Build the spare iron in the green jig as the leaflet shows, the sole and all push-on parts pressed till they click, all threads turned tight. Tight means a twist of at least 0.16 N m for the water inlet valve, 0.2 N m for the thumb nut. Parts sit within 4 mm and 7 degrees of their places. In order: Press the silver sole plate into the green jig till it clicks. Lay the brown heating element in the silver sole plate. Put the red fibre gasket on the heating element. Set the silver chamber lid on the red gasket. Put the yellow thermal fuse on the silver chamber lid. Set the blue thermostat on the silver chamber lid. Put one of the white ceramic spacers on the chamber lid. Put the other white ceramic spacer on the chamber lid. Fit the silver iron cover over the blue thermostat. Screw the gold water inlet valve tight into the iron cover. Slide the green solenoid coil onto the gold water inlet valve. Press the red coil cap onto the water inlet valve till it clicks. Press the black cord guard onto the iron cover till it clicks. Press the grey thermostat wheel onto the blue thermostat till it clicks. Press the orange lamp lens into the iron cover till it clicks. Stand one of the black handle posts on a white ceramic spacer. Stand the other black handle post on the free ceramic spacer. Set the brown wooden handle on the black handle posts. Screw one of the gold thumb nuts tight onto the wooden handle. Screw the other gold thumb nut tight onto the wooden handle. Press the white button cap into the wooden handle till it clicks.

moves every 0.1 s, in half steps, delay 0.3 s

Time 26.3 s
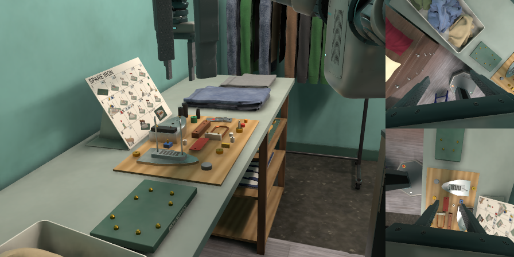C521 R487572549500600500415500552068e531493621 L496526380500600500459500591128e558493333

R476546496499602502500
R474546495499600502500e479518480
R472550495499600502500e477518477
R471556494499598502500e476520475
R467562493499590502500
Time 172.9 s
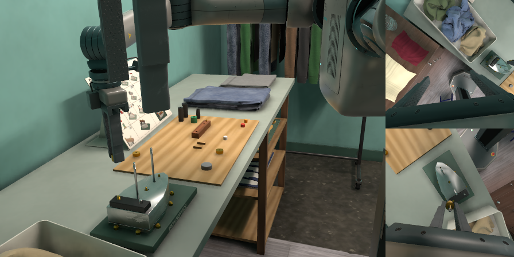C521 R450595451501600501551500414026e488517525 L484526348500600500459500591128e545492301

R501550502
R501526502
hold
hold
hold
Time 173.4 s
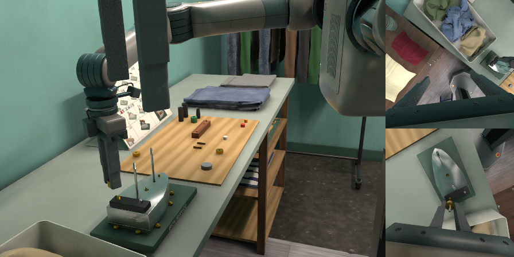C521 R449608448500600500557500418026e488524522 L484526349500600500459500591128e545492301

hold
hold
hold
R503496503
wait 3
R508508508502500501500
R515518512
R516522511
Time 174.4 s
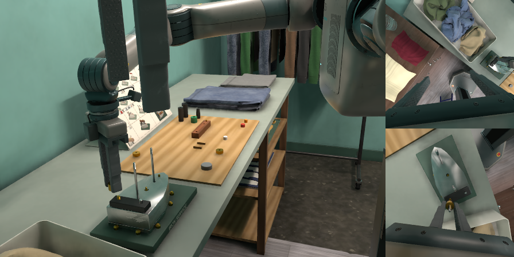C521 R449610448500600500556500417026e488525523 L484526349500600500459500591128e545492301

R511518507
R505516504
R503516503
R504516501
R502512501
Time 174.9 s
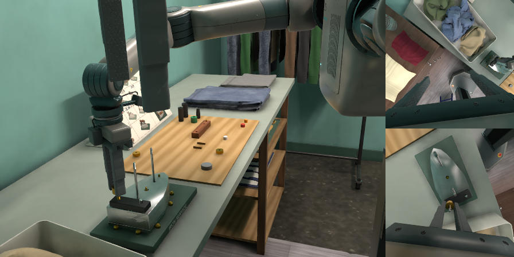C521 R451613449500600500556501417026e488527524 L484526349500600500459500591128e545492301

R502508501
R503504503
hold
hold
R503498503500542500504
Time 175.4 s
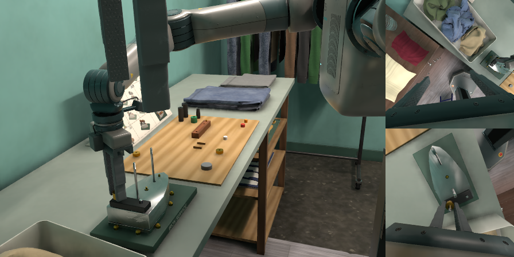C521 R451616449500600500556501417026e488529523 L484526349500600500459500591128e545492301

R503498503500586500500
R503498503500620500500
R503498503500632500500
R503498503500634500500
R503498503500636500500
R504498501500636500500
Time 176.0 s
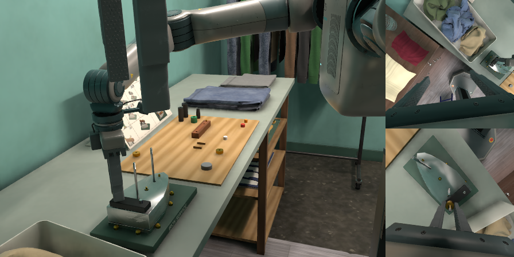C521 R451616449500600500513500401026e488529523 L484526349500600500459500591128e545492301

R504498501500636500500
R502498501500634500500
R502498501499634502500
R502498501499636502500e500502494
R502498501499636502500
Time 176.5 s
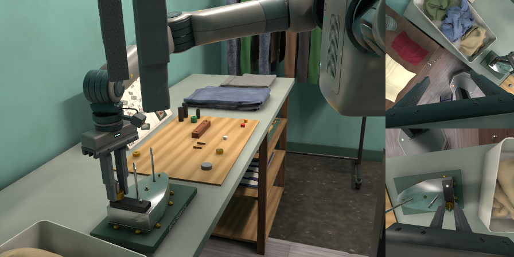C521 R451616449500600501426501433026e489531523 L484526349500600500459500591128e545492301

R501498502498636501500
R501498502498636501500
R501498502499636502500
R501498502500636500500
R502498501500634500500
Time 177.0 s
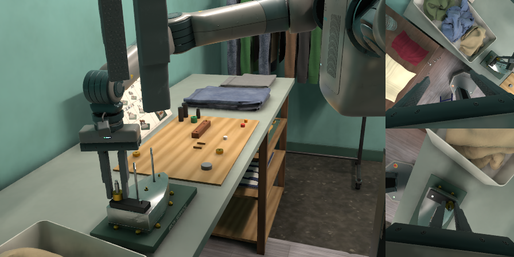C521 R451616449500600501401500514026e489531523 L484526349500600500459500591128e545492301

R502498501499634502500
R502498501499636502500
R501498502499636502500
R501498502500636500500
R503498503500636500500
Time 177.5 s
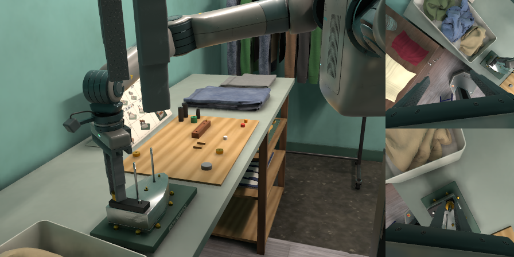C521 R451616449500600500464500593026e489533524 L484526349500600500459500591128e545492301

R503498503500636500500
R503498503499636502500
R503498503500636500500
R503498503500636500500
R503498503500636500500
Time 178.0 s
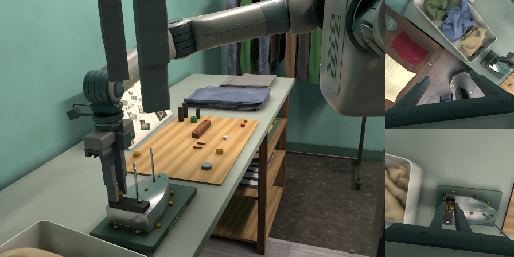C521 R451616449500600500549500587026e489535524 L484526349500600500459500591128e545492301

R501498502500628500500
R503498503500592500500
hold
hold
hold
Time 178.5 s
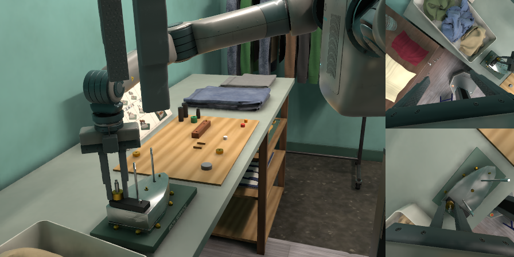C521 R451616449500600500600500501026e490538524 L484526349500600500459500591128e545492301

hold
R503498503500500500500
hold
hold
R503498503500500500510
R503498503500494500509
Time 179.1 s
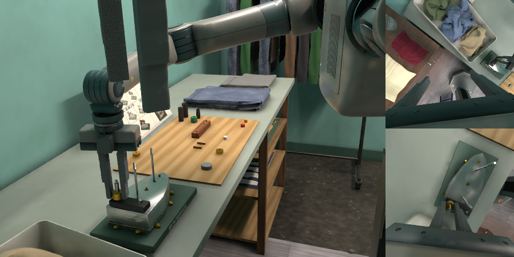C521 R451616449500600500599500487026e490538524 L484526349500600500459500591128e545492301

R504498501500454500500
R502498501500410500500
R502496501500374500500
R502496501500360500500
R502498501500356500500
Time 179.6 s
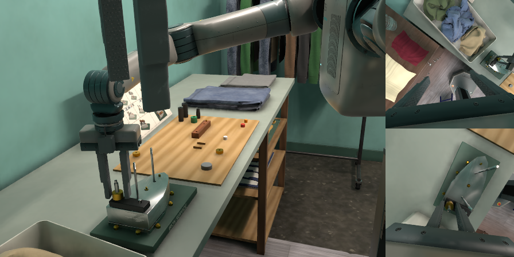C521 R451617449500600501600500499035e490538524 L484526349500600500459500591128e545492301

R504498501500356500500
R501498502500356500500
R501498502500356500500
R501498502500354500500
R502498501500354500500
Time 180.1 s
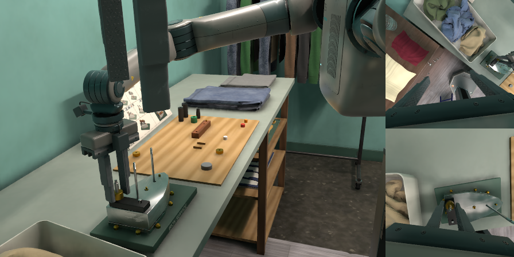C521 R451616449500600501546499589035e489535524 L484526349500600500459500591128e545492301

R504498501500354500500
R504498501500356500500
R503498503501356498500
R501498502501356498500
R501498502500354500500
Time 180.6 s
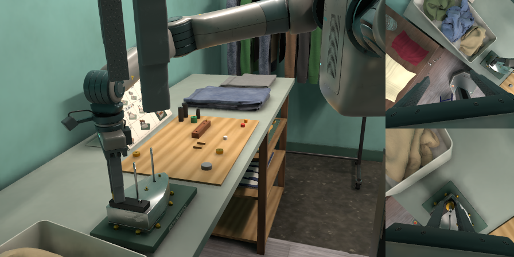C521 R451617449499600501447499585035e489533524 L484526349500600500459500591128e545492301

R502498501500354500500
R501498502500354500500
R503498503501354498500
R503498503501356498500
R504498501500356500500
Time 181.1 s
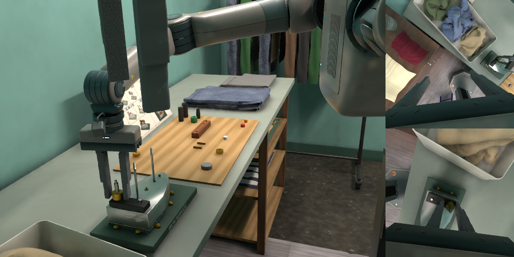C521 R451617449499600501400499497035e489531524 L484526349500600500459500591128e545492301

R502498501500356500500
R502498501500354500500
R501498502500354500500
R501498502500354500500
R501498502500356500500
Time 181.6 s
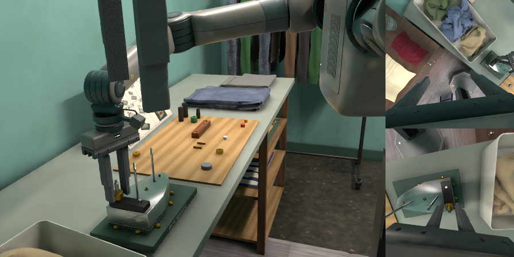C521 R451617449500600501452500412035e489530523 L484526349500600500459500591128e545492301

R503498503501356498500
R504498501501354498500
R504498501500362500486
R502498501500400500500
R501498502499452502500
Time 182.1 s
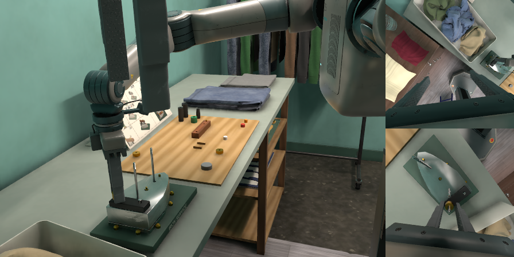C521 R451617449500600500542500409035e488529523 L484526349500600500459500591128e545492301

R501498502500524500500
R501498502499584502492
R501498502500624500500
R501498502500640500500e500500494
R501498502500644500500
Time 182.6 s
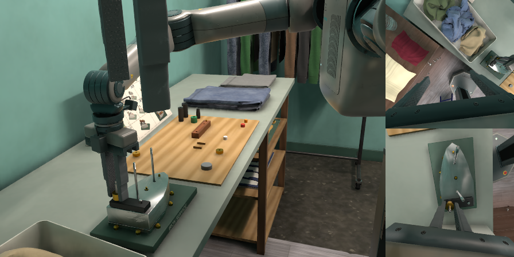C521 R451617449500600500570500429026e488529523 L484526349500600500459500591128e545492301

R502498501499646502500
R502498501499646502500
R502498501499646502500
R502498501500646500500
R501498502500646500500
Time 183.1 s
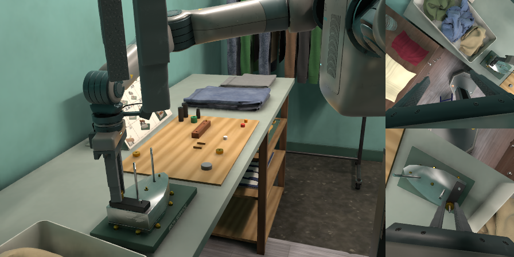C521 R451617449500600501476501403026e488529523 L484526349500600500459500591128e545492301

R503498503499646502500
R503498503499646502500
R504500501499646502500
R504500501498646501500
R504500501498646501500
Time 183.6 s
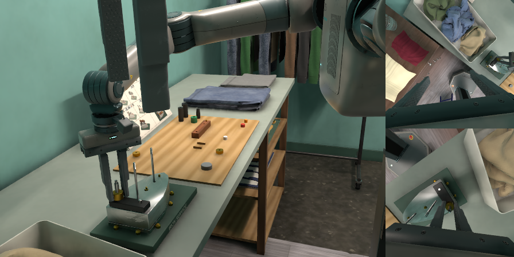C521 R451617449500600501404500472026e489530523 L484526349500600500459500591128e545492301

R503500503499646502500
R503500503500646500500
R503500503500646500500
R503500503500646500500
R503500503499646502500
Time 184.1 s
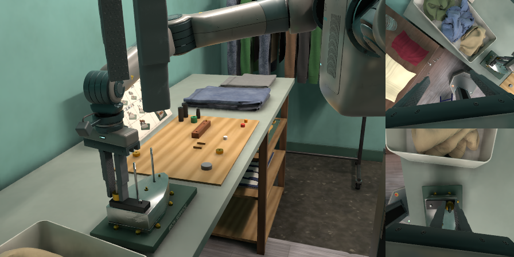C521 R451617449500600500428500569026e489532524 L484526349500600500459500591128e545492301

R504500501499646502500
R504500501500646500500
R504500501500646500500
R502500501500646500500
R502500501500644500500
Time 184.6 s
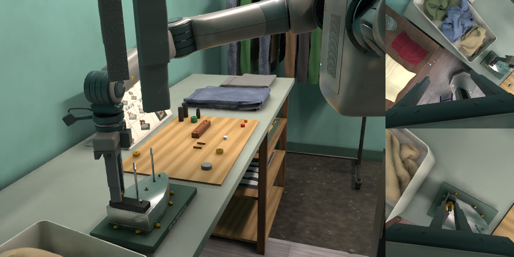C521 R451617449500600500524500597026e489534524 L484526349500600500459500591128e545492301

R502498501500644500500e503508497
R502498501499646502500
R502498501499638502500
R502500501499600502500
hold
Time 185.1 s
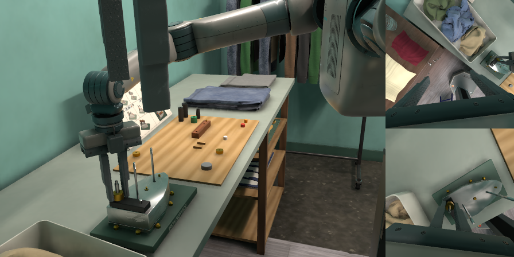C521 R451617449500600501592500539026e490536524 L484526349500600500459500591128e545492301

R502500501500520500500
hold
hold
hold
R501496502498502501510
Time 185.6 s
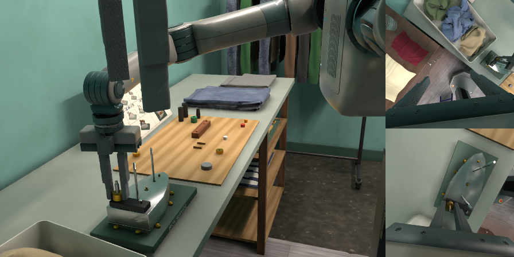C521 R451617449500600501599500485026e490538524 L484526349500600500459500591128e545492301

R501496502498494501509
R501496502499456502500
R502496501500410500500
R504496501500374500500
R504496501500360500500
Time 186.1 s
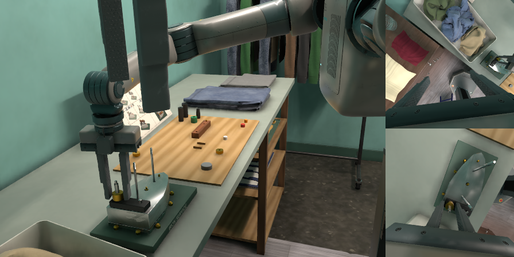C521 R451617449500600500600500491035e490538524 L484526349500600500459500591128e545492301

R503498503500356500500
R501498502500356500500
R501498502500354500500
R502496501500354500500
R502496501500354500500
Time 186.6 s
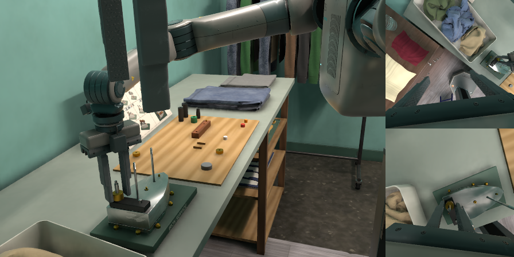C521 R451617449500600501565500576035e489535524 L484526349500600500459500591128e545492301

R504498501500354500500
R503498503500354500500
R503498503500356500500
R501498502500356500500
R502498501500354500500
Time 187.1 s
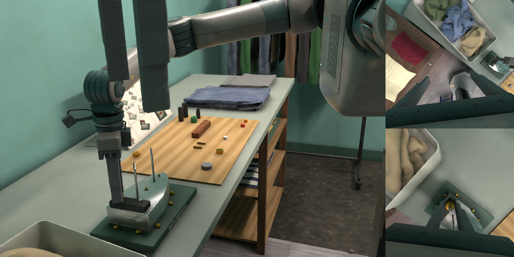C521 R451617449500600501467499594035e489533524 L484526349500600500459500591128e545492301

R502498501500354500500
R501498502501354498500
R501498502501354498500
R501498502500354500500
R501498502500354500500
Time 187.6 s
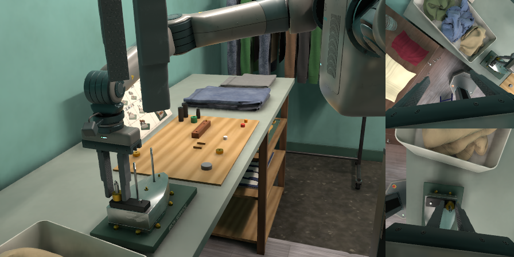C521 R451617449500600500402500519035e489531524 L484526349500600500459500591128e545492301

R503498503500356500500
R504498501500356500500
R504498501500356500500
R502498501500354500500
R501498502500354500500
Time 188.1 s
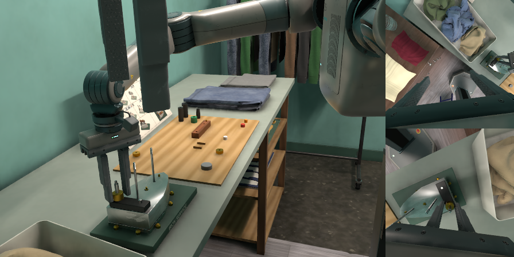C521 R451617449500600500434500425035e489530523 L484526349500600500459500591128e545492301

R501498502500354500500
R503498503500354500500
R503496503500354500500
R502496501500362500486
R502496501502400501500
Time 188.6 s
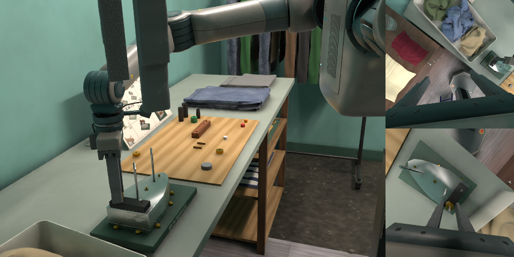C521 R451617449500600500532500405035e488529523 L484526349500600500459500591128e545492301

R502498501502452501500
R501498502500524500500
R501498502500586500492
R501498502499624502500
R502498501499640502500
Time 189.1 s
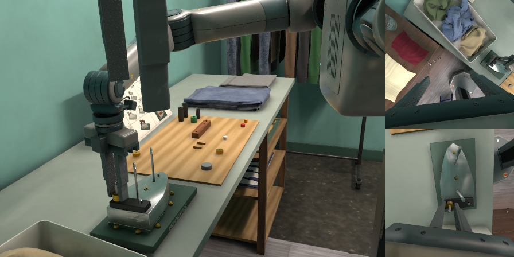C521 R451617449500600501579501439026e488529523 L484526349500600500459500591128e545492301

R504498501499644502500
R504498501498646501500e499504496
R502498501498646501500
R501498502498646501500
R501498502498646499500
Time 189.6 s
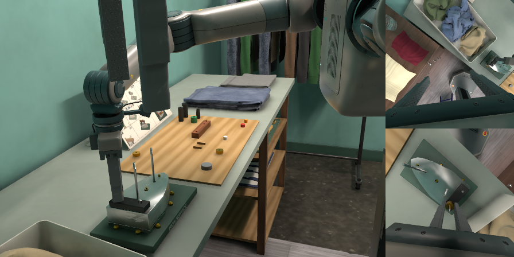C521 R451617449500600501496501400026e488530523 L484526349500600500459500591128e545492301

R503498503498646501500
R503498503498646501500
R503500503499646502500
R503500503500646500500
R502500501500646500500
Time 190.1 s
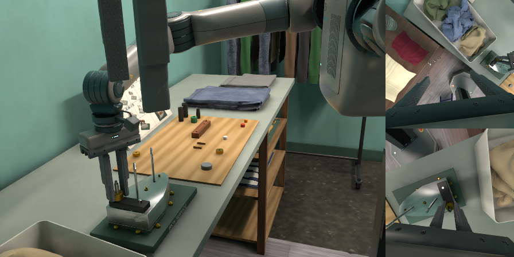C521 R451617449500600501412500453026e489530523 L484526349500600500459500591128e545492301

R504500501499646502500
R504500501499646502500
R504500501499646502500
R504500501499646502500
R504500501499644502500e501506496
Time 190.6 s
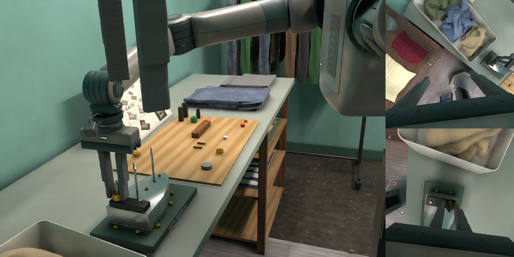C521 R451617449500600501415499553026e489532523 L484526349500600500459500591128e545492301

R504500501499644502500
R504500501498646499500
R504500501498646499500
R503500503500646500500
R501500502500646500500
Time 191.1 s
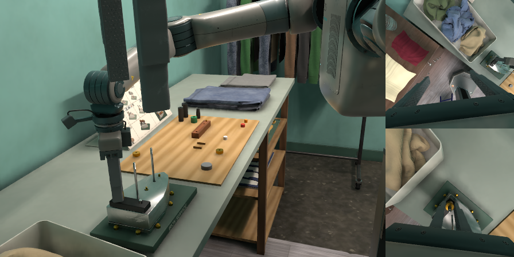C521 R451617449500600501503499600026e489533524 L484526349500600500459500591128e545492301

R501500502500646500500
R502500501499646502500
R502500501499646502500
R502500501499638502500
R502500501499600502500
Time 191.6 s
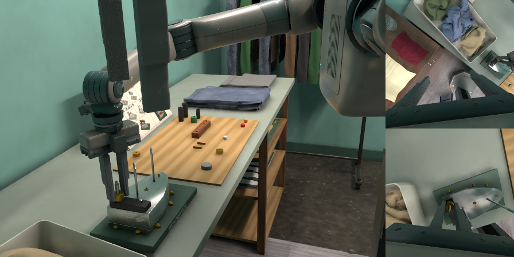C521 R451617449500600501583499556026e489535524 L484526349500600500459500591128e545492301

hold
hold
hold
hold
hold
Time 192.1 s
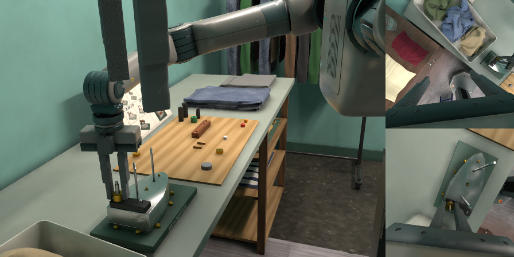C521 R451617449500600501599500485026e490538524 L484526349500600500459500591128e545492301

R501498502500500500510
R501496502500494500509
R502496501500454500500
R502494501498410501500
R502496501498374501500
R501496502500360500500
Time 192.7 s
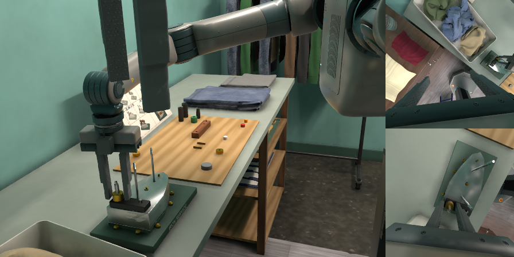C521 R451617449500600501599500486035e490538524 L484526349500600500459500591128e545492301

R501498502500356500500
R502498501500354500500
R502498501500354500500
R501498502500354500500
R501498502500354500500
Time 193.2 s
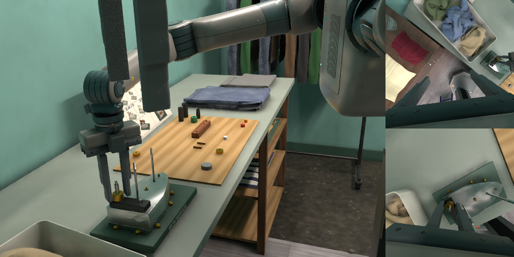C521 R451617449500600501580500561035e489536524 L484526349500600500459500591128e545492301

R503498503500354500500
R504498501500356500500
R504498501500356500500
R502498501500354500500
R501496502500354500500
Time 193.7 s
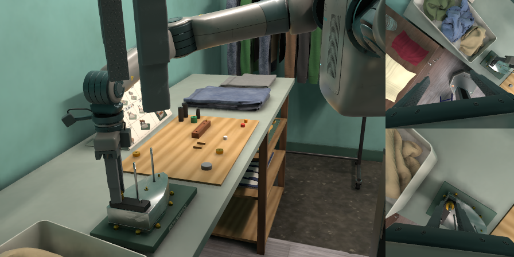C521 R451617449500600501477499597035e489533524 L484526349500600500459500591128e545492301

R501496502500354500500
R501496502501354498500
R503498503501354498500
R504498501501354498500
R502498501500354500500
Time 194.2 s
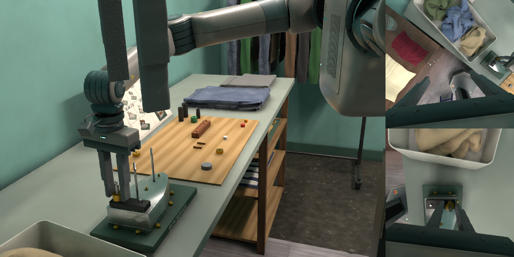C521 R451617449499600500404499529035e489531524 L484526349500600500459500591128e545492301

R502498501500354500500
R501498502500356500500
R503498503500356500500
R501498502500354500500
R501498502500354500500
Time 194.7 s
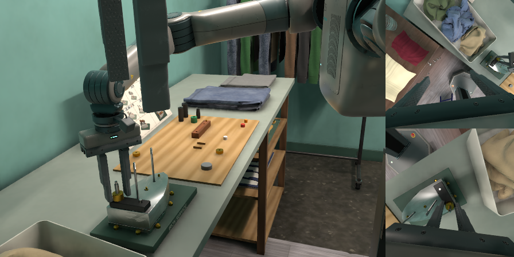C521 R451617449500600501427500432035e489530523 L484526349500600500459500591128e545492301

R501498502500354500500
R504498501500354500500
R504498501500354500500
R504498501500362500486
R501498502500400500500
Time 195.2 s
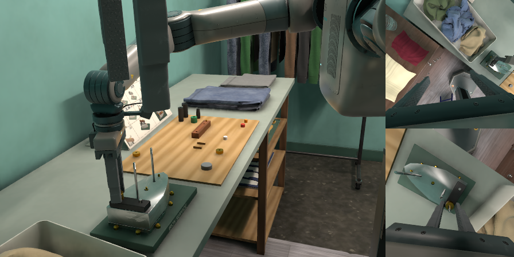C521 R451617449500600500522500402035e488529523 L484526349500600500459500591128e545492301

R501498502502452501500
R501498502502526501500
R501498502500586500500
R502498501500624500492
R502498501500640500500e500500492
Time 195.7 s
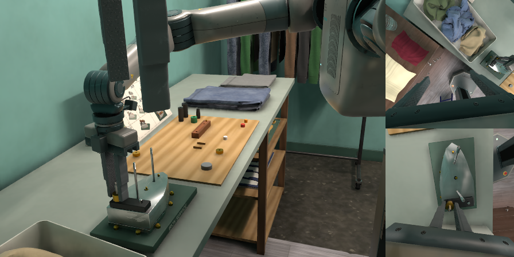C521 R451617449500600500581500442026e488529523 L484526349500600500459500591128e545492301

R502498501499644502500
R502498501499646502500
R502498501499646502500
R502498501498646501500
R502498501498646501500
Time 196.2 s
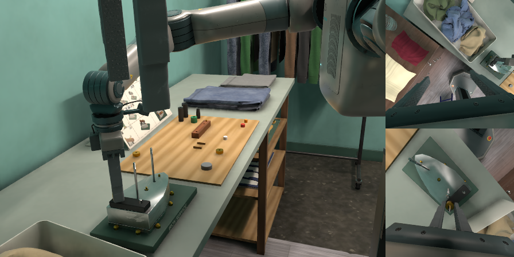C521 R451617449500600501506501400026e488529523 L484526349500600500459500591128e545492301

R501498502498646501500
R501498502498646501500
R501498502499646502500
R504500501499646502500
R504500501499646502500
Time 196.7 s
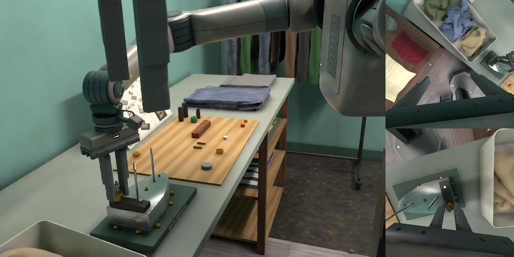C521 R451617449500600501423501436026e488530523 L484526349500600500459500591128e545492301

R504500501499644502500
R503500503499644502500
R503500503499646502500
R503500503499646502500
R503500503500646500500
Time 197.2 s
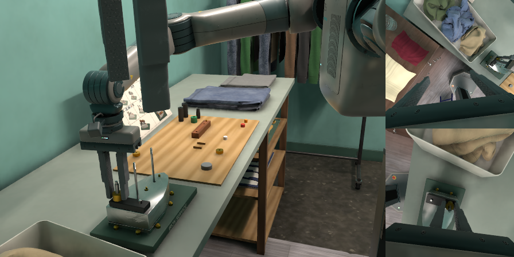C521 R451617449500600501410500544026e489532523 L484526349500600500459500591128e545492301

R504500501500646500500
R504500501500646500500
R504500501499646502500
R504500501499646502500
R504498501500646500500
